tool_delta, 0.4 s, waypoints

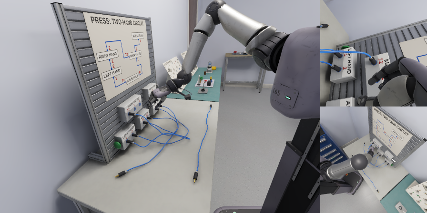R -57 306 632, -49 86 14, -76 -35 -55, 13, tips 12 21 105, 13 57 105, 6 37 63, -8 34 55. Base. Camera 479, -4 44 90, 100 8 0

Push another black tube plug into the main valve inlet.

R545560473513503558499t500500499i500500500m500500500r500500500 B500500500
